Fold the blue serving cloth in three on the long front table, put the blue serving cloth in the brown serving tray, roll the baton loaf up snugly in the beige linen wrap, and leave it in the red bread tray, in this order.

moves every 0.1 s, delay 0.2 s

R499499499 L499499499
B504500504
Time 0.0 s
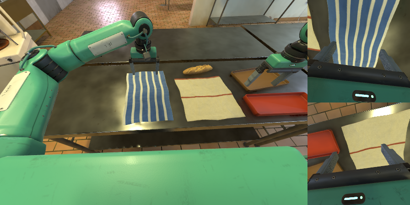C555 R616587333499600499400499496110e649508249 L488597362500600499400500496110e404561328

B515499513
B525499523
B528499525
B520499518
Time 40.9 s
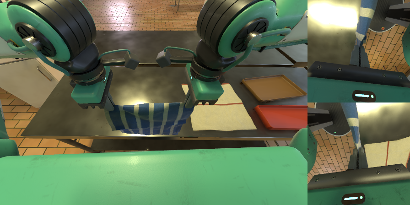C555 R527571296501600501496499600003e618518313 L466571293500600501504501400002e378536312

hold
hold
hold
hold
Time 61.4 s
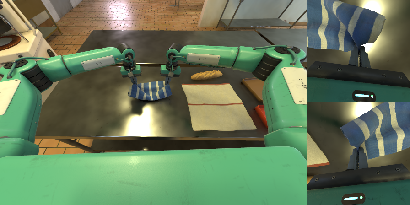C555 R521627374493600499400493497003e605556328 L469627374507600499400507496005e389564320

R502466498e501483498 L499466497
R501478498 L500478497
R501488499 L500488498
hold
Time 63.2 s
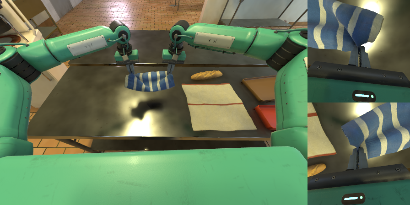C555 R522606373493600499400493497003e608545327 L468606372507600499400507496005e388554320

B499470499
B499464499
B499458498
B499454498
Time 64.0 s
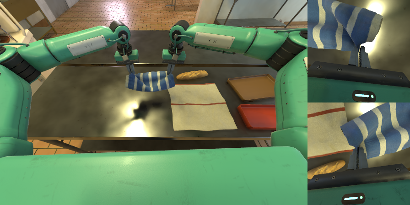C555 R522606373493600499400493497003e607545327 L468606372507600499400507496005e388554320

B499433497
B498430497
B498427497
B498427498
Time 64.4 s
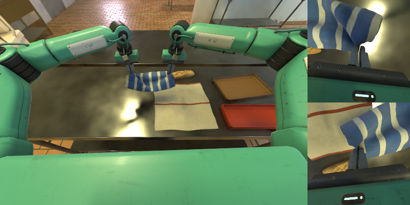C555 R522606373493600499400493497003e611545327 L468606372507600499400507496005e391554320

B498426498
B498425497
B498425497
B498425497
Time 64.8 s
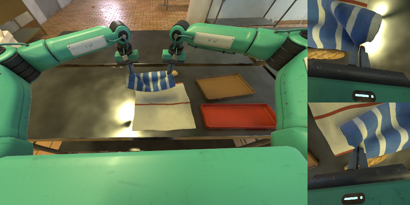C555 R522606373493600499400493497003e607545327 L468606372507600499400507496005e387554320

B498425497
B498427497
B498430498
B498432498
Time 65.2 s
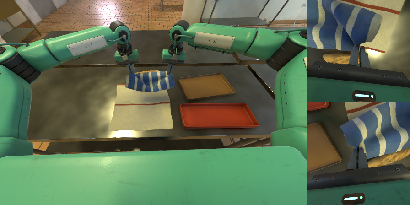C555 R522606373493600499400493497003e607545327 L468606372507600499400507496005e387554320

B498435498
B498439497
B499443497
B499446498
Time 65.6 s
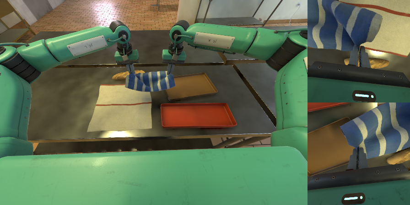C555 R522606373493600499400493497003e607545327 L468606372507600499400507496005e387554320

B499452499
B498457499
B499462498
B499468499
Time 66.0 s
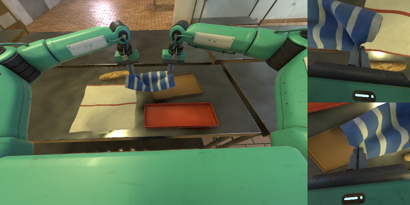C555 R521606373493600499400493497003e606545327 L468606372507600499400506496005e386554320

B500474499
B499481499
B500487499
B500493500
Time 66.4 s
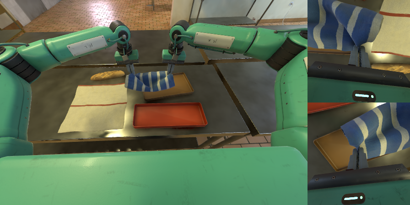C555 R521606373493600499400493497003e606545327 L468606372507600499400507496005e386554320

hold
hold
hold
hold
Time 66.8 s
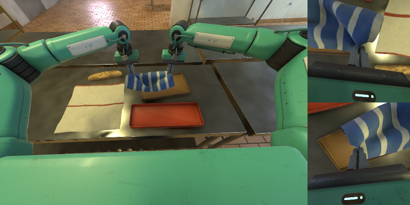C555 R521606373493600499400493497003e606545327 L468606372507600499400507496005e387554320

hold
R505501504500499500500 L505501501500499500500
R511503510500497500500 L510503504500497500500
R520507519501494500500 L519506509501495500500
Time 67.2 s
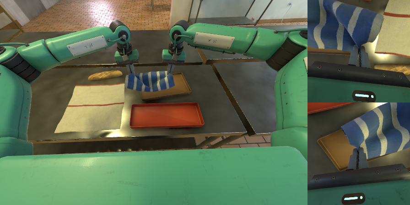C555 R522606373493600499400493497003e607545327 L468606372507600499400507496005e387554320

R527510526501493500500 L526510513501493500500
R532517532501492499500 L532516516501492500500
R533523535501492499500 L533522520501492500500
R528530534501494500500 L529529521501494500500
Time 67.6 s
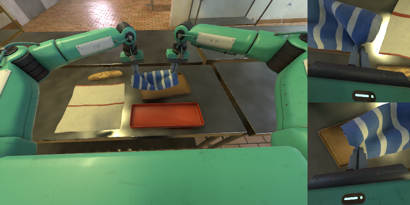C555 R529609381493600498401492489003e609548326 L476609376507600500401507489005e394555324

R521535530501496500500 L523535520501496500500
R514538523 L515538518
R507537517 L508538515
R502536511 L503536511
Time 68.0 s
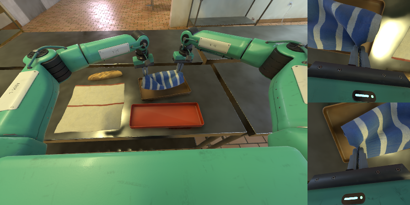C555 R540619393493600498402492481003e607555327 L487619383507600501402507481005e408561329

R499533507501500500510 L499532507501499500510
R500526505501500500505 L496526505500499500504
R502520504500500499509 L494521503500500500514
R504513503 L493514501
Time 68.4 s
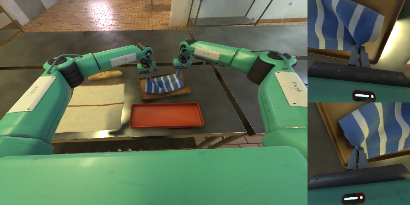C555 R542637401493600498402492480013e603563328 L490637390507600501402507480008e415569330

R506506502500500500529 L492506499501500500525
R508495501 L491495498
R509487501501500500513e502492500 L490487497500500500514
R508476500501501500500 L490476497500499500500
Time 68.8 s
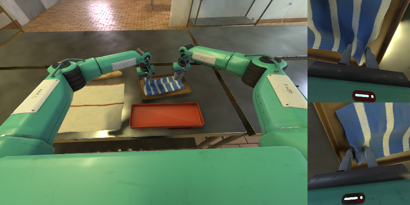C555 R544644403493600498402493479040e601567329 L488644391507600501402507480040e414573329

R507467500500503500505 L491468498500498500507
R506465498499507500500 L492466500500493500500
R504469496500511499500 L494471502499489500504
R503478494500518499500 L495481506499483500500
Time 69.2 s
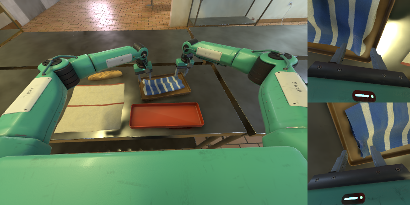C555 R548635404493600499402493481058e605561328 L484635391506600502403507478061e410568329

R501487492499523499500 L496490509499479500504
R500493491498525499500 L497498510499476501500
R499496491499527499497 L497500511499474501503
R499497490499528499500 L497501510499474501500
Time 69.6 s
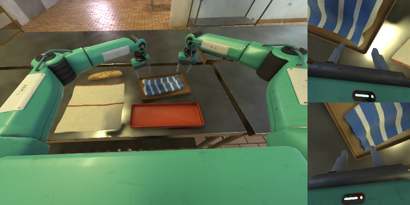C555 R550626402494600500400494506058e608556327 L482626393506600502410506457069e409564329

R499497490499527499500 L497500510499474500503
R499497491499527499500 L497500510500475500500
R499497491499527500496 L497501511500475500504
R500496491499527500500 L497501511499475501500
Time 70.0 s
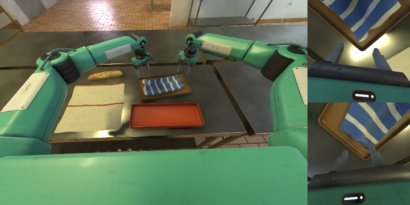C555 R549624398496600501410496544055e610555325 L481627398504600502433504426075e413564330

R500496490499527499500e500494500 L497501511499474501503
R500497490499527499500 L498500510499474500500
R499497490499527499497 L497500510499474500503
R498497491498527499500 L497500510499475501500
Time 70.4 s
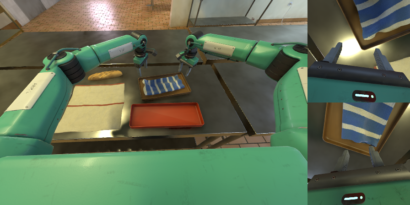C555 R549624395497600501431497572051e612553324 L480627403502600502460502408082e418564331

R498496491498527499500 L497501510500475501503
R499497492499524499500 L497501509500478500500
R499497492500521499500 L497500508500481500500
R499498494500515500500 L498499505500486500500
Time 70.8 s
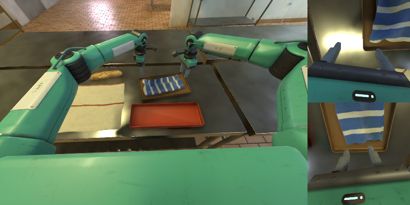C555 R549622391499600500468499595048e613551323 L479628408500600501501501400088e424564332

R499498496500510500500 L499499502500491500500
hold
L499499499500499500500
hold
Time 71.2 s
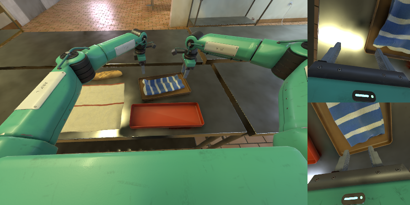C555 R549622389500600501490499600048e614551323 L478628411500600500522500402088e427564332

hold
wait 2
L498499498
R499498499 L498498498
hold
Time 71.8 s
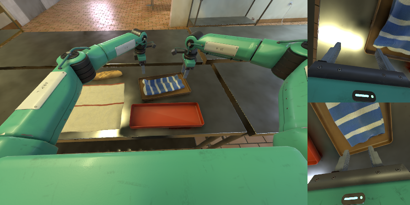C555 R549622389500600500493500600048e614551323 L478628411500600500524500403088e428564332

hold
hold
B500503500
B500511500
B501522500
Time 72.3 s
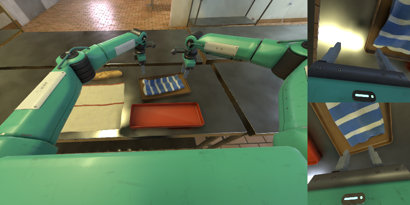C555 R549622389500600500493500600048e614551323 L478628411500600500524500403088e427564332

B502534501
B502545501
B502554501
B502560501
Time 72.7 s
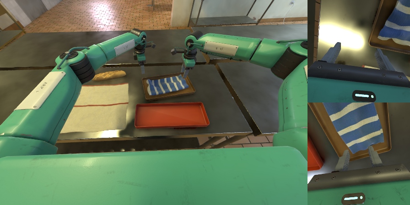C555 R548622389500600501493499600048e615551323 L477628411500600500524500403088e428564332

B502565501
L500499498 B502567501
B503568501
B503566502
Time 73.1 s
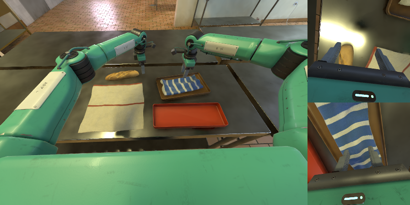C555 R549622389500600500493499600048e614551323 L478628411500600500524500403088e427564332

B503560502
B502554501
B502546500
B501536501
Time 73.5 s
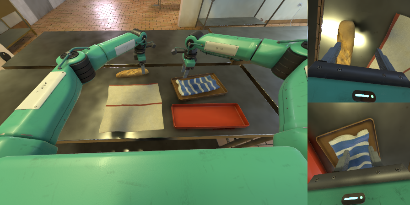C555 R550622389500600500493500600048e618551323 L478628411500600500524500403088e431564332

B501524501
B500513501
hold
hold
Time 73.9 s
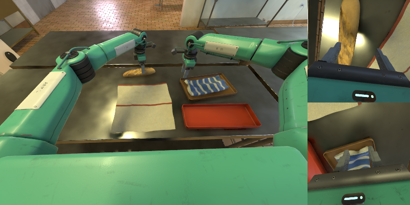C555 R550621389500600501493500600048e617551323 L479628411501600500524500403088e429564332

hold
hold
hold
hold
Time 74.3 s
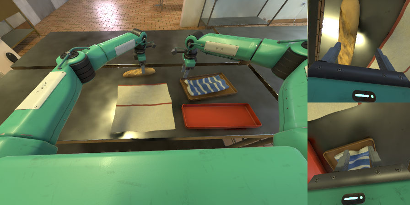C555 R549622389500600500493499600048e614551323 L478628411500600500524500403088e427564332

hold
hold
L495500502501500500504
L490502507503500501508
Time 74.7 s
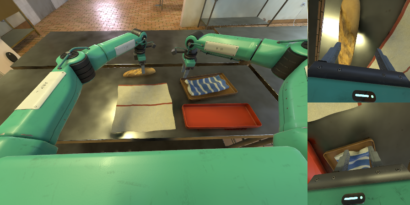C555 R549622389500600500493500600048e614551323 L478628411500600500524500403088e427564332

L484507511504500501500
L483512513505500501500
L484518513505499501500
L488523511504500501500
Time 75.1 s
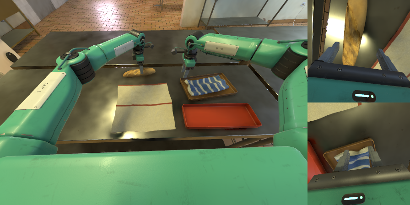C555 R549622389500600500493500600048e614551323 L475630414499600503524503403096e427565332

L492524506
L496523502501500500495
L499516500
L500510499500500500483
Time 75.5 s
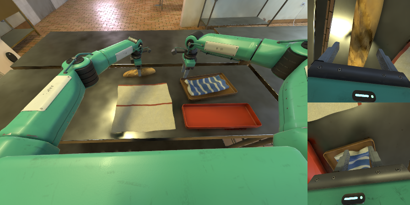C555 R549622389500600500493500600048e614551323 L469640419498600508524508403094e429569332

L499504499
hold
L499500498
L499499497501500500484
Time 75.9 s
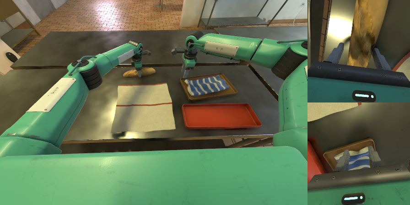C555 R549622389500600500493500600048e614551323 L469645420498600508524508403074e431572332

hold
L499498498500500500497
hold
L500499498500500500495
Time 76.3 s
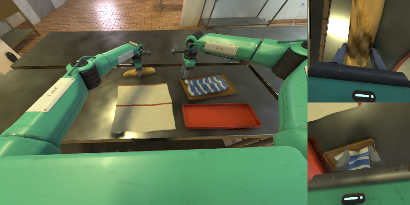C555 R549622389500600500493500600048e614551323 L469645420498600509524509403056e430572332

hold
L499498498500500500494
L499499498
hold
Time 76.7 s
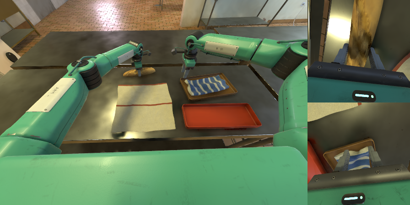C555 R549622389500600500493500600048e614551323 L470645420498600508524509403050e431572332

L499496498
L499491497
L499484496
L500479495500502499500
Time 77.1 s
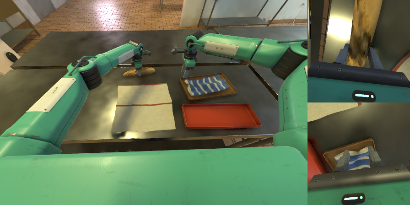C555 R549622389500600500493500600048e614551323 L469644420497600508524509403047e431572332

L500476492500505499500
L501478490500508500500
L500483489500510500500
L501488489500510500500
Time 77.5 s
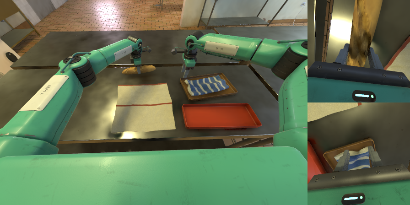C555 R549622389500600500493500600048e614551323 L470638418499600508521508403048e426569332

L500493491500508500500
L500495493500506500500
hold
hold
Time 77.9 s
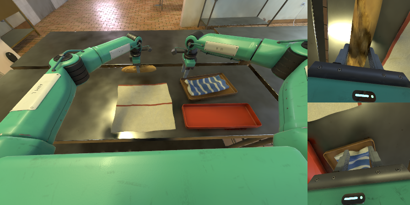C555 R549622389500600500493500600048e614551323 L470633415499600509507509401048e421566331

hold
L501498493
L502498485
L502498475
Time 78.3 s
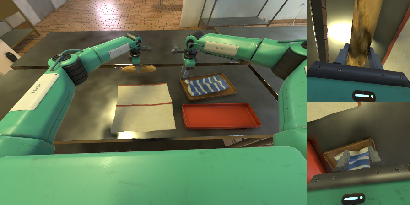C555 R549622389500600500493500600048e614551323 L470632414500600508505508400048e420566331

L502499466
L504500456
L505501451
L506501449
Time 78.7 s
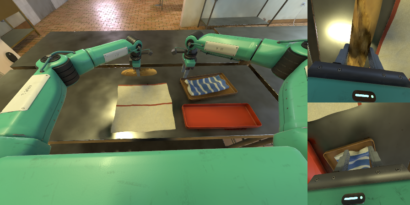C555 R549622389500600500493500600048e614551323 L472632405499600509505509401048e411566329

L507502448
L507503448
L506504449
L506506453
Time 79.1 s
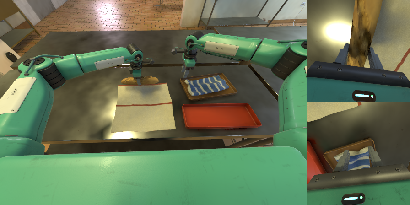C555 R549622389500600500493500600048e615551323 L474633385500600509505509401048e399566325

L505510456
L504514463
L504516470
L503515479
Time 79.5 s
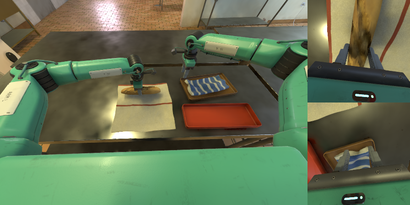C555 R549622389500600500493500600048e614551323 L477637363500600509505509401048e393568322

L502515486500500500529
L500510493
L500506496
hold
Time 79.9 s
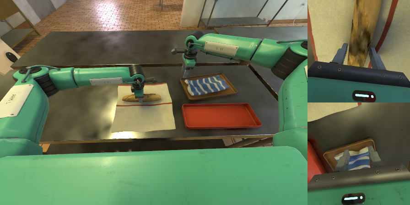C555 R549622389500600500493500600048e614551323 L478644356499600509505509401067e392572321

L500499499
L500496499
L500493499
L500485498
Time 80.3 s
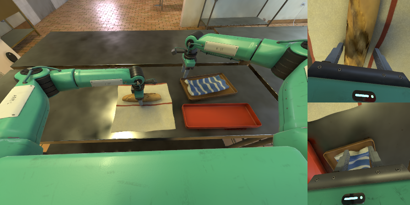C555 R549622389500600500493500600048e614551323 L479645355500600509505509401077e392573321

L499477497
R498499499 L494472500
R496500499 L489472505499500500494
R489503500 L481477513
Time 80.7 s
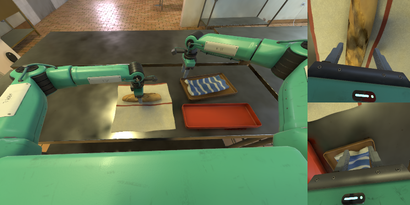C555 R549622389500600500493500600048e614551323 L478638355500600509505509401077e391570321

R480507501 L473485521498500500492
R468512502500501500500 L465494527497500500500
R460515503 L461500532497500500492
R457518503 L458503534498500500500e490497494
